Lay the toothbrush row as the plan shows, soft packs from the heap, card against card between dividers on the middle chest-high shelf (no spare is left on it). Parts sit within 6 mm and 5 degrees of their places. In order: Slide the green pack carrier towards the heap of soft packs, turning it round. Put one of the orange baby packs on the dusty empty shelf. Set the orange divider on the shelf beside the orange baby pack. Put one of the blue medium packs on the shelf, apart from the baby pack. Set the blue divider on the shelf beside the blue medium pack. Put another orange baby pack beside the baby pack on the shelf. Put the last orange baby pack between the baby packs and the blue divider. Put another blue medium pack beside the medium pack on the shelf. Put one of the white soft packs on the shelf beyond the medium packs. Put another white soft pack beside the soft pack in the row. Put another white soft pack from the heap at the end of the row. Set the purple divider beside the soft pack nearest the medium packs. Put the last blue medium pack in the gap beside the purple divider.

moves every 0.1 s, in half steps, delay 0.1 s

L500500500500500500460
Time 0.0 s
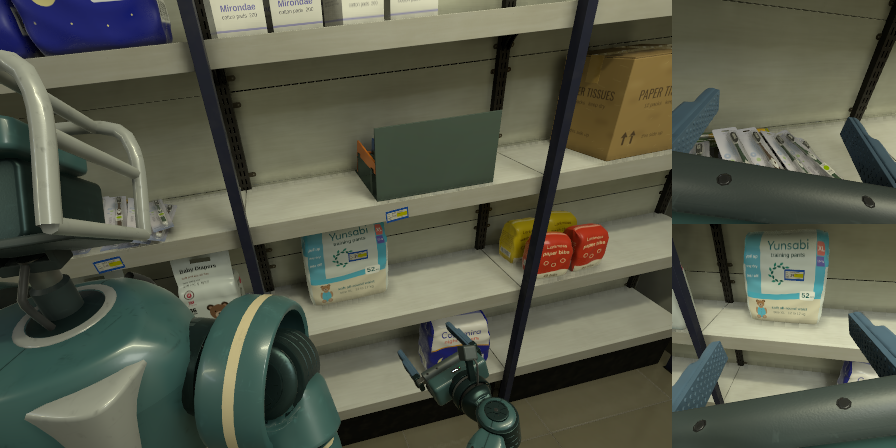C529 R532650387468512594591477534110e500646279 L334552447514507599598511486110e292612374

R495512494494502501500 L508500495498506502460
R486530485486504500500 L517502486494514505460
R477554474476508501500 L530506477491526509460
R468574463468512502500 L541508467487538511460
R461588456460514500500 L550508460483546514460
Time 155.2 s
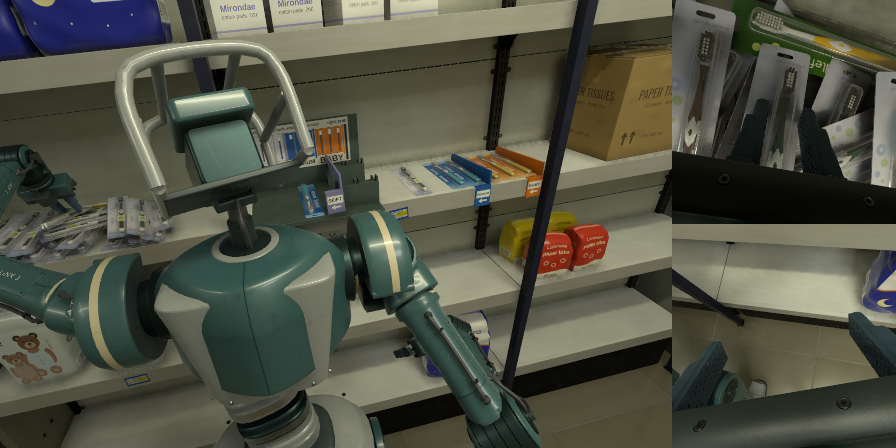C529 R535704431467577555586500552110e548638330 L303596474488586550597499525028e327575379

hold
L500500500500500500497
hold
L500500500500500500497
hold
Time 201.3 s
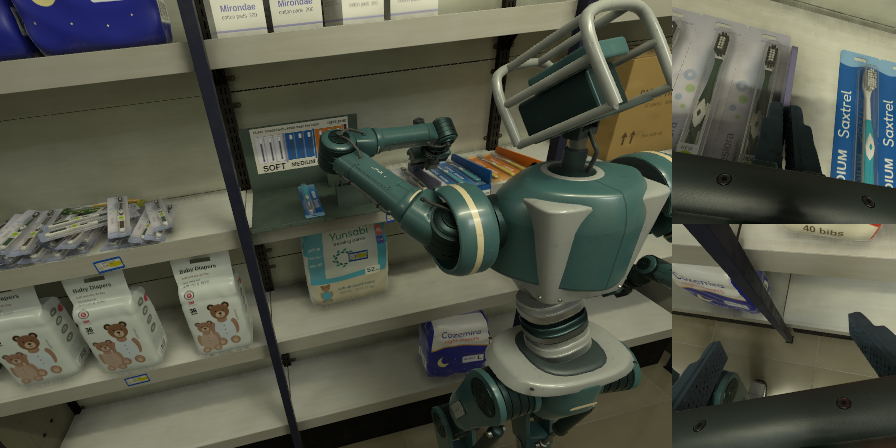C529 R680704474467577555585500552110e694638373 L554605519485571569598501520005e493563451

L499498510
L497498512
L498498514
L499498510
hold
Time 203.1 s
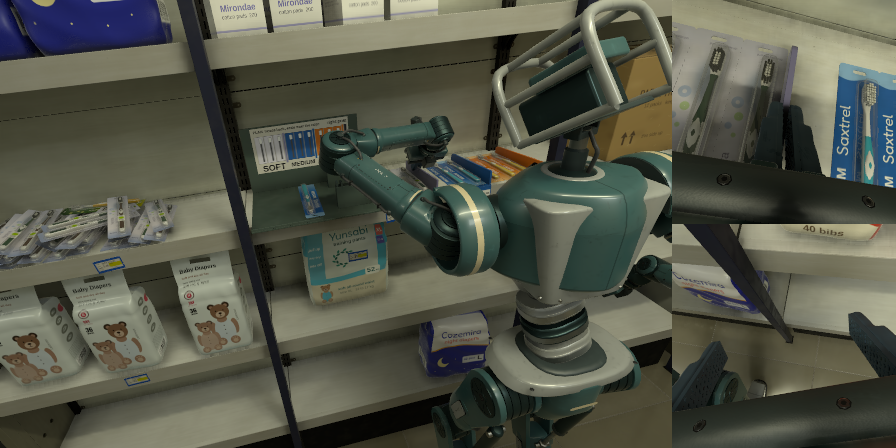C529 R680703474467577555585500552110e694638373 L553605523485571569598501520005e494564452

hold
hold
hold
L500498502500500500517
hold
hold
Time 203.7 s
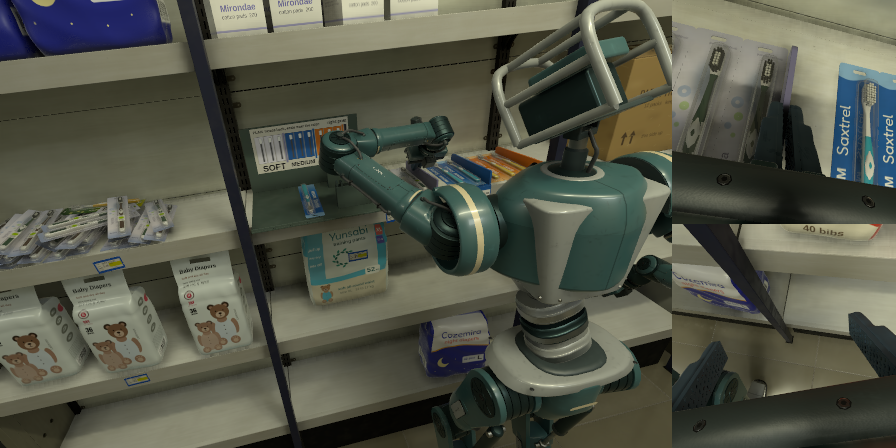C529 R680704474467577555585500552110e694638373 L553605523485571569598501520009e494564452

hold
hold
hold
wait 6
L498478498
L491454495500500500512
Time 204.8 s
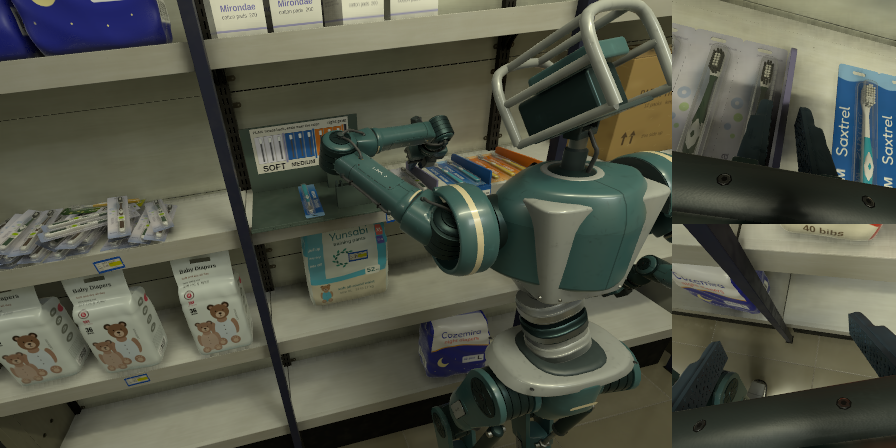C529 R680704474467577555585500552110e694638373 L553604523485571569598501520022e494564452

L464446486
L435450477
L416456469
L408464466e443514422
L406474466e449520421
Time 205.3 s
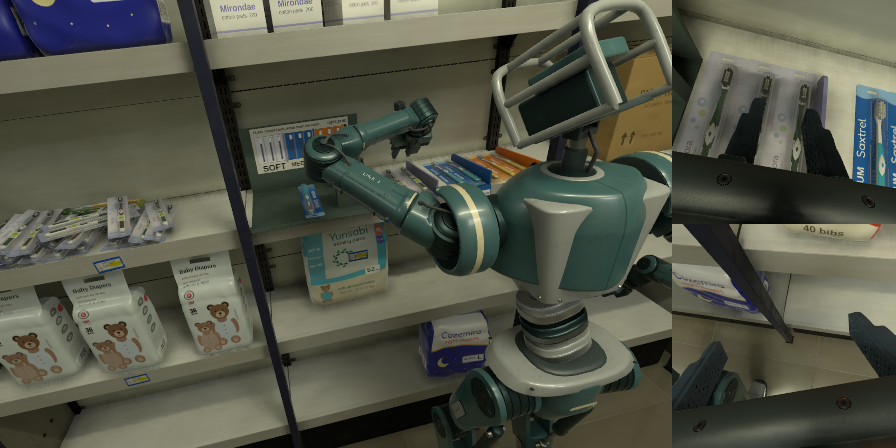C529 R680704474466577555585500552110e694638373 L535590517486571569598501520034e482564436

L405480464e453528421
L405484464
L403490464
L401496465
L401496465498500500500
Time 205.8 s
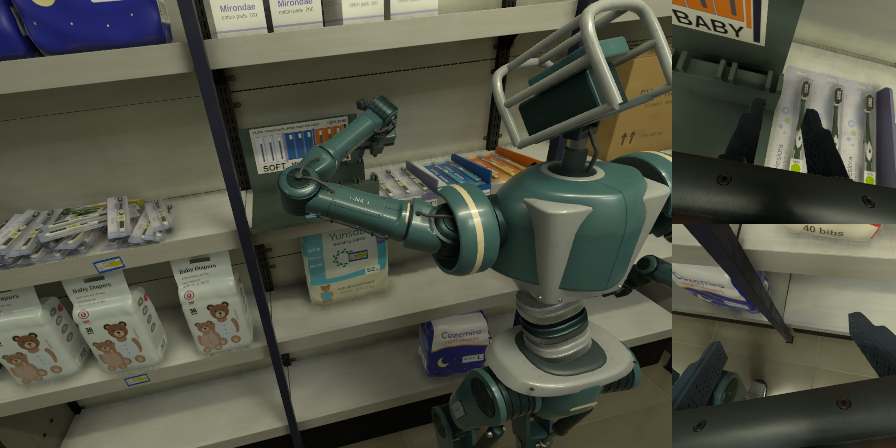C529 R680704474466577555585500552110e694638373 L511586508486571569598501520034e473571419

L403496464
L403498464
L403498464
L404498466
L406498466
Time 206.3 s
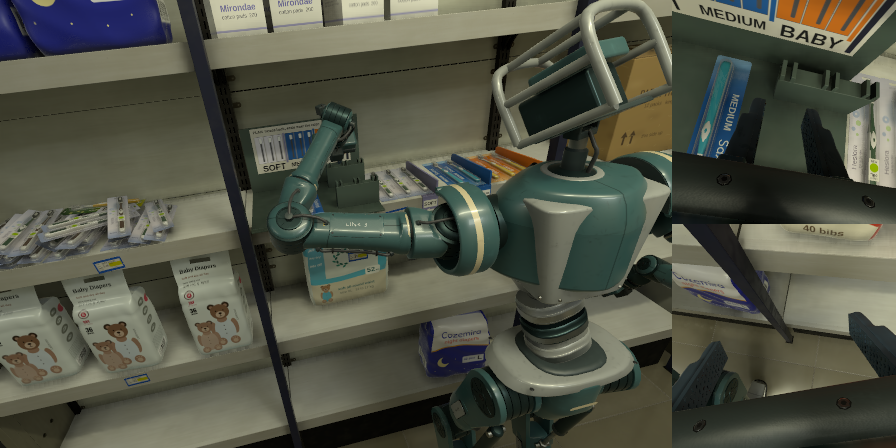C529 R680704474466577555585500552110e694638373 L485585498486571569598501519034e469583401

L414498467
L433498475
L452498483
L475500491
L492500497
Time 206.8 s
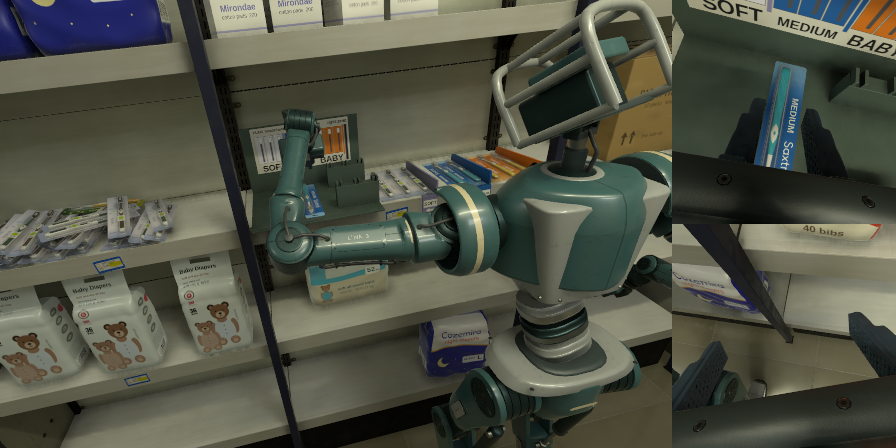C529 R680704474466577555585500552110e694638373 L466585491486571569598500519034e469589392

hold
hold
L500508502492500497497
L502516504483500496500
L502524504475500495500
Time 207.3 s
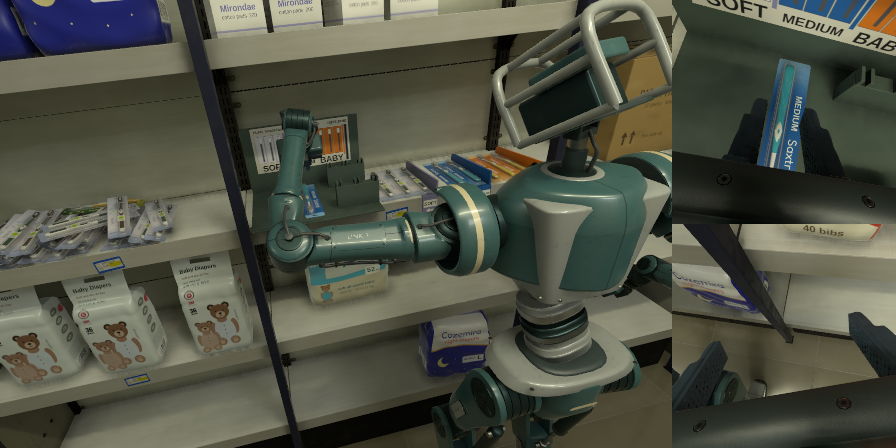C529 R680703474467577555585500552110e694638373 L465586491487574566598500519031e469589393

L502530504467500494500
L502532504465500492500e501470546
L502532504465500492500e503468546
L502530502465500494497e505470548
L502530502463500494497e508474551
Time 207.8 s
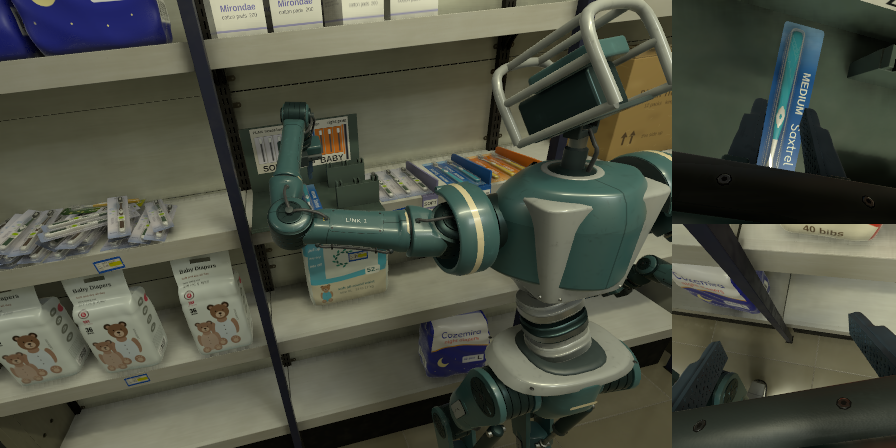C529 R680704474467577555585500552110e694638373 L466594492493591540598500519031e469582403

L502530504465500494500e510476549
L504532504467500494500
L502538502475500495500
L500542502483500496500
L498540500492500499500
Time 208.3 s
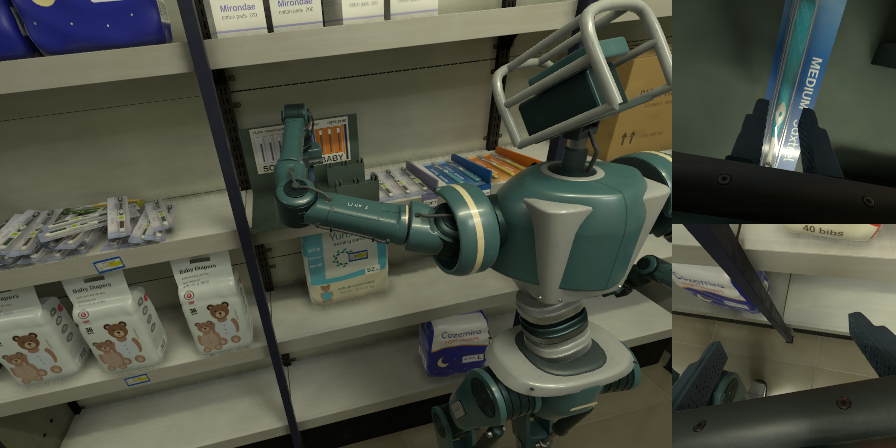C529 R680704474466577555585500552110e694638373 L467604493498599512598500519028e471577416

L500530500498500500500
L500518500
hold
hold
L500498500500500500497
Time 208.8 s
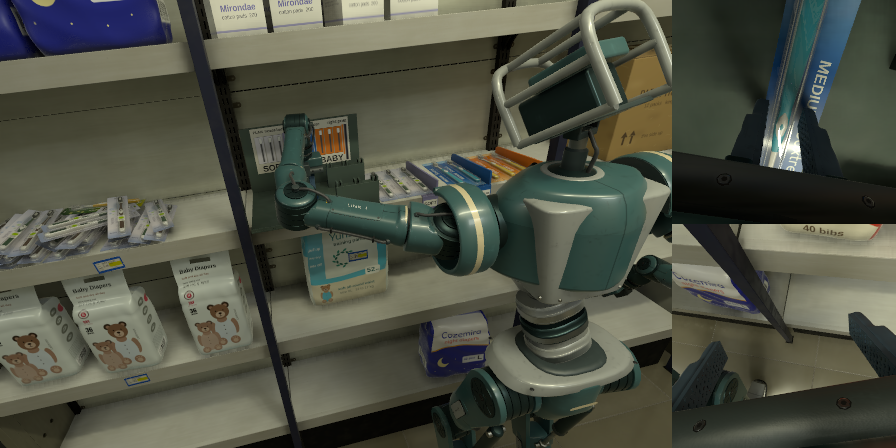C529 R680704474466577555585500552110e694638373 L467609493498600510598500519028e471578416

hold
L500500500500500500497
hold
L500500500500500500497
hold
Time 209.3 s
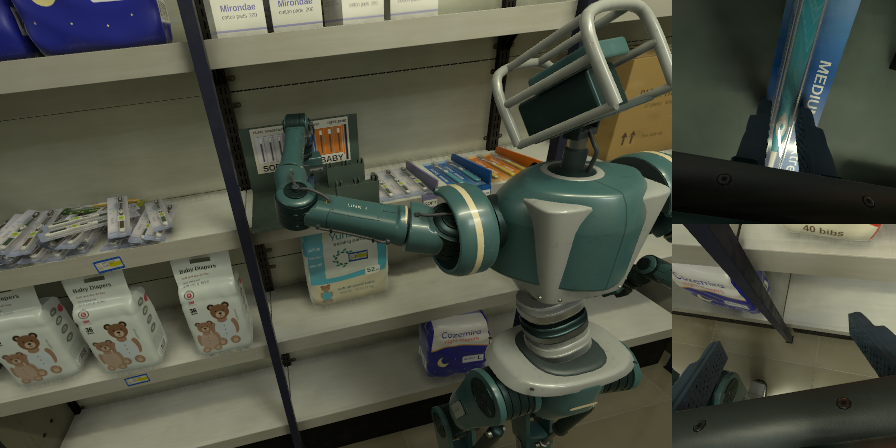C529 R680704474466577555585500552110e694638373 L467609493498600510598500519020e471578416

L500500500500500500497
hold
L500500500500500500497
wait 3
L503474492
L506446483
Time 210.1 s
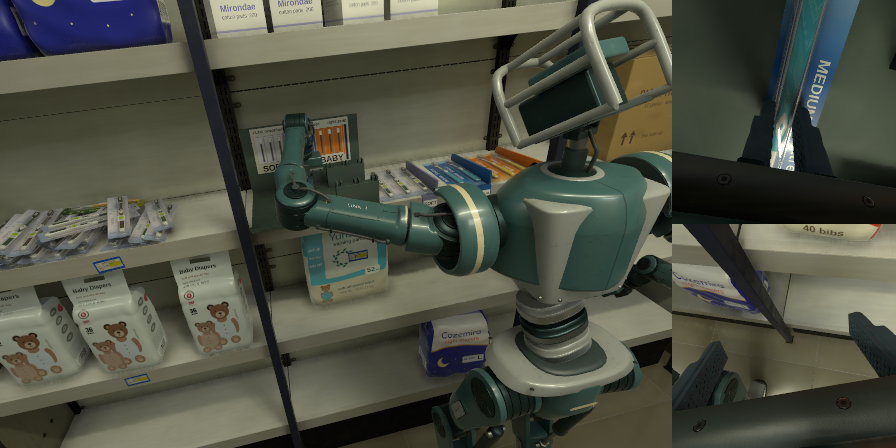C529 R680704474466577555585500552110e694638373 L467609493498600510598500519017e471578416

L508420481
L512406483500502500500
L527412493500516500500e516454514
L545432505500532500500e518452516
L562464511500548500500e515460510
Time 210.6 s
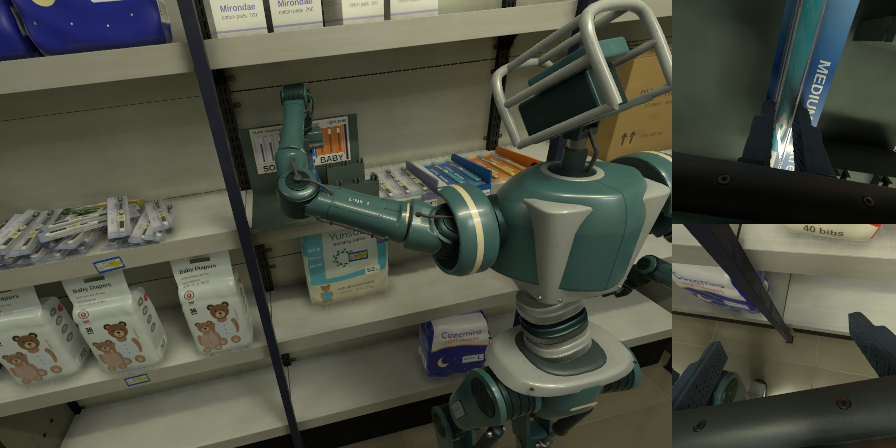C529 R680704474467577555585500552110e694639373 L470588489499599510599500514017e473571418

L574490516500560500500e511474511
L578502515500564500500
L578502515500564500500
L578502515500564500500
L578500515500564500500
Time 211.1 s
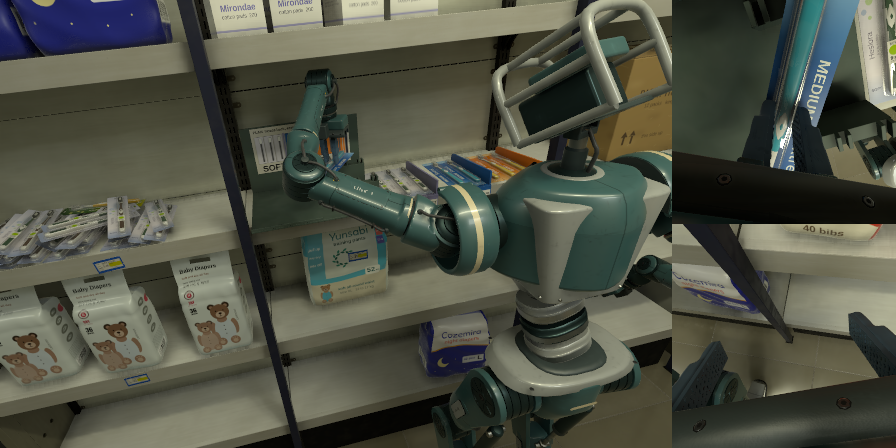C529 R680704474467577555585500552110e694638373 L490584493504600509592500461017e476564422

L576500518500564500500
L574500518500564500500
L572500518500564500500e522486534
L572500518500564500500e524486534
L570500516500564500500e528480535
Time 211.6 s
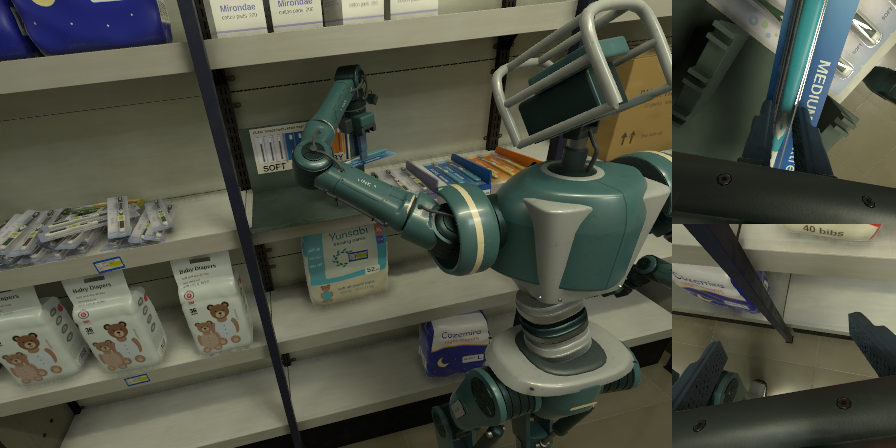C529 R680704474467577555585500552110e694638373 L511584498508600505552500414017e481562432

L568500519500566500500e532476533
L565500519500564500500e532482537
L562500517500564500500e533492541
L560500517500564498500e536486538
L560500517500564498500e540480534
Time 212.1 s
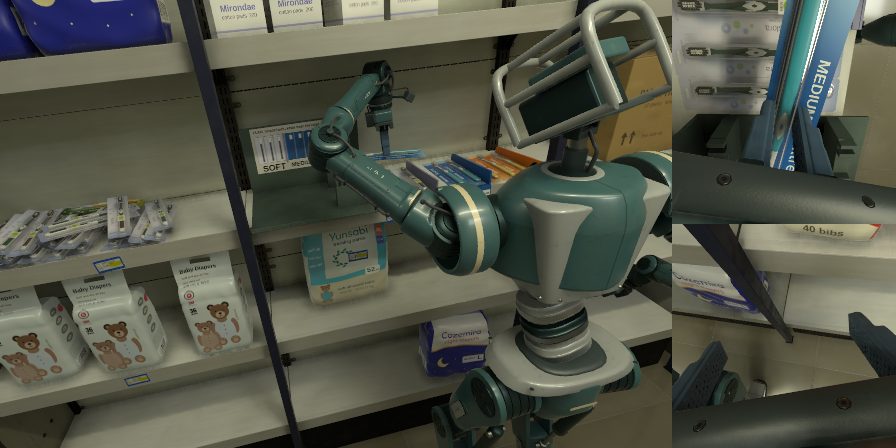C529 R680704474467577555585500552110e694638373 L530584503509600499492500400017e490557442

L558500514500564500500e538486534
L557502510500564500500e536494532
L557504502500564500500e535486522
L558506494502564500500e530486517
L556506480502564500500e522496516
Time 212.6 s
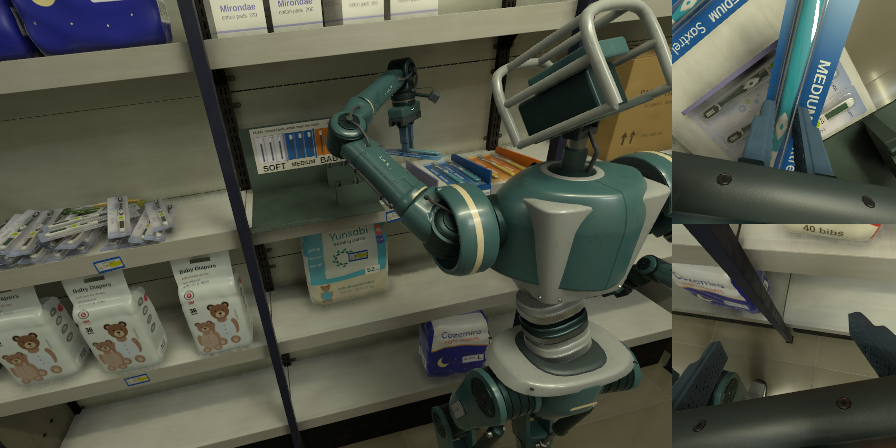C529 R680704474467577555585500552110e694638373 L546585506507599493436499423017e500553451

L557512469500564498500e516504516
L560520465498564498500e516506518
L565532467500560500500e521508522
L563552485500538500500e523516528
L553566502500516500500e521522530
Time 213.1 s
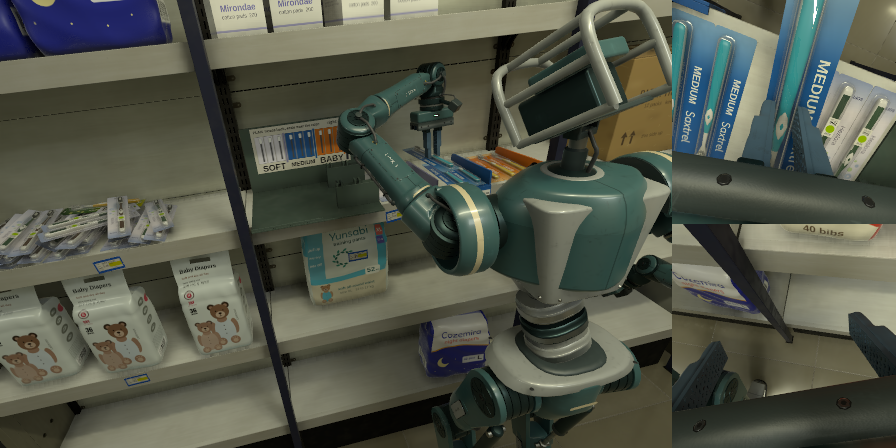C529 R680704474467577555585500552110e694638373 L562589498503599490404500473017e506553456

L529564509e510522521
L511552505
L500526500500500498500
hold
L500500500
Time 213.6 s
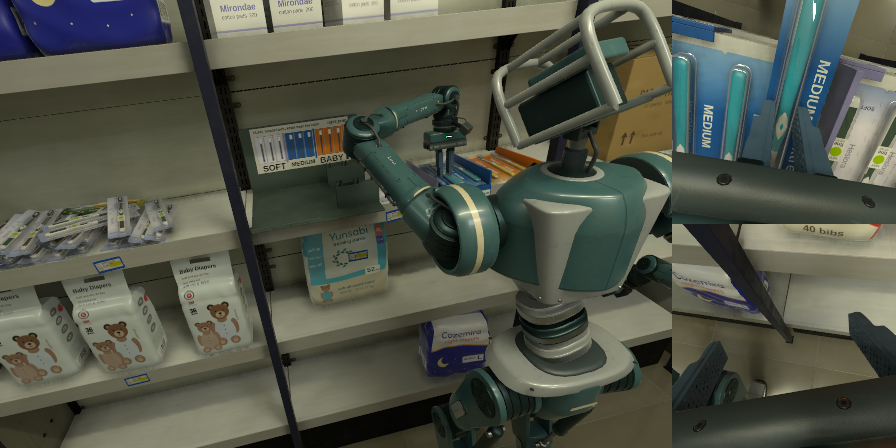C529 R680704474467577555585500552110e694639373 L570604498502599490402500481017e508559461

hold
L498500502
L494504517
L490508533
L488510540
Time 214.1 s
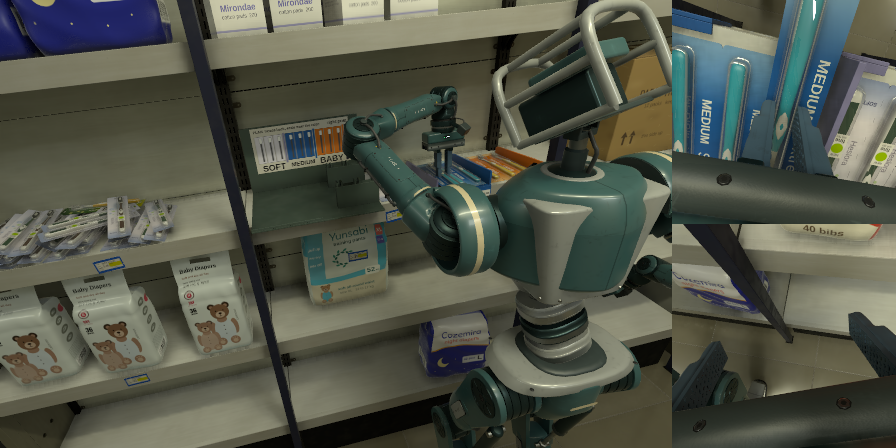C529 R680703474467577555585500552110e694639373 L569604501502599490402500481017e508559461

L488510540500500502500
L489510542500498502500
L490512539
L490514537
L489514531
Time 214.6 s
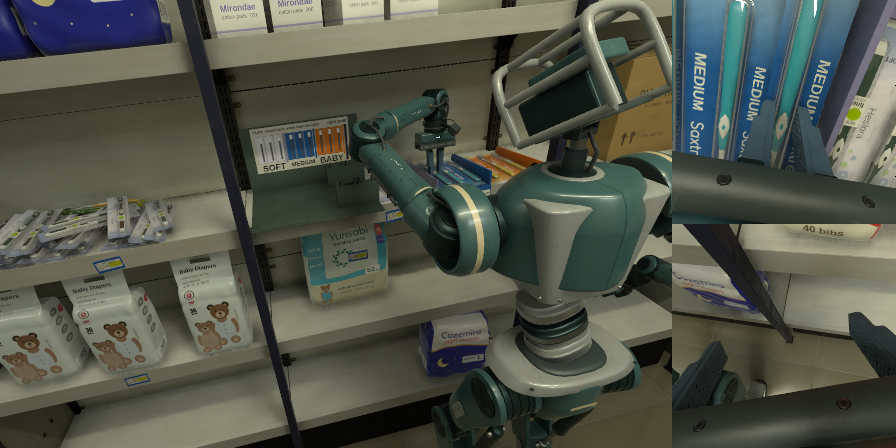C529 R680704474467577555585500552110e694639373 L566607512502599489402500480017e512562465

L492514519
L495514509
hold
L500502498500500500509
hold
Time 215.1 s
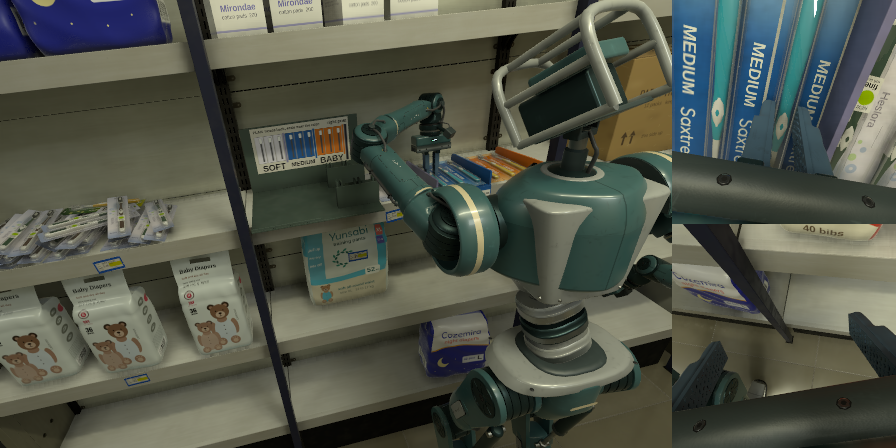C529 R680704474466577555585500552110e694639373 L564610516502599490402500480017e513565467

hold
hold
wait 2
L500478500
L500454500502500500534e509472493
L503432492504500502500
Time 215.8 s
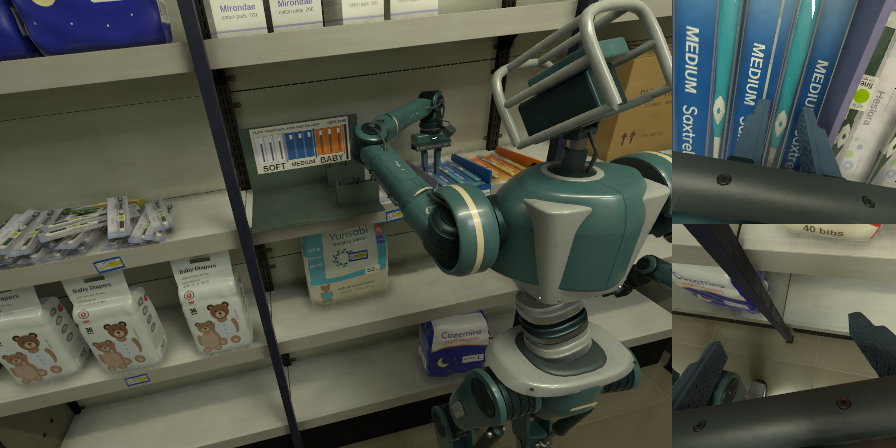C529 R680704474467577555585500552110e694638373 L564606516502599490402500480031e513562466

L506424479508500503500
L512430460519500504500
L516440444527500505500
L521448433531500505500
L520454431529500505500
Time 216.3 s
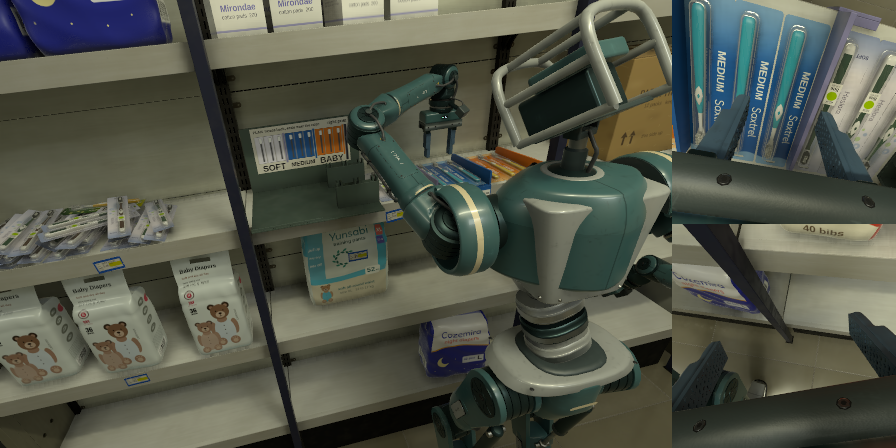C529 R680704474466577555585500552110e694638373 L567589506498600506402500480060e511553459

L519456435529500507500e486456451
L518460442527500505500
L515470452521500504500
L510480467514500502500
L504490485
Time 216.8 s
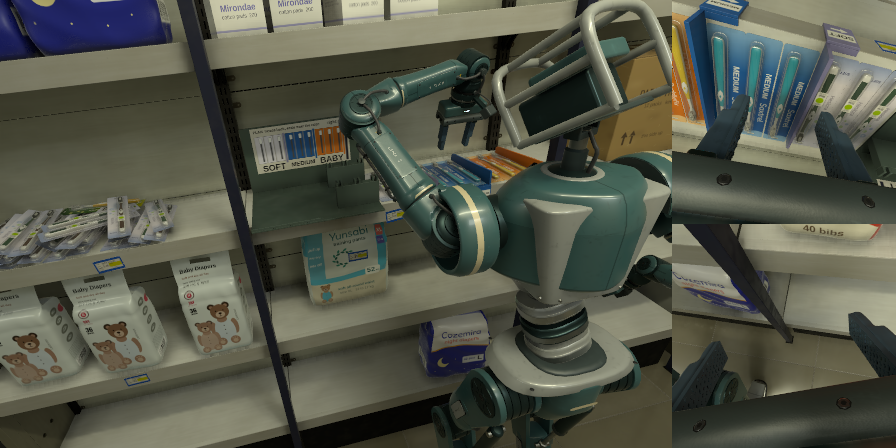C529 R680703474466577555585500552110e694639373 L572579490494595531402500480060e507543447

hold
hold
hold
hold
hold
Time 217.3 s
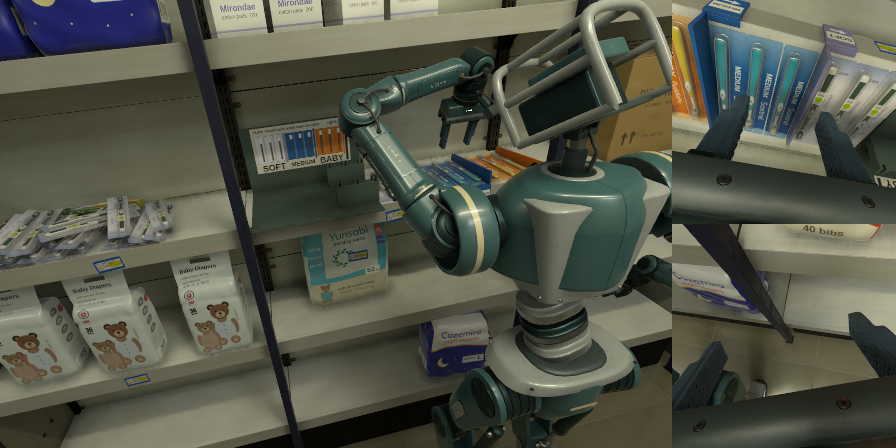C529 R680704474466577555585500552110e694639373 L572578489494595532402500480060e507542446

hold
hold
hold
hold
hold
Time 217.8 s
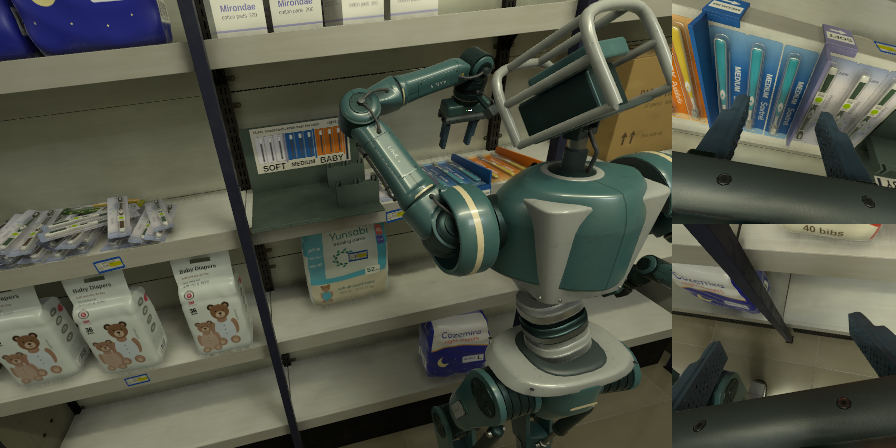C529 R680704474466577555585500552110e694639373 L572578489494595532402500480060e507542446

done
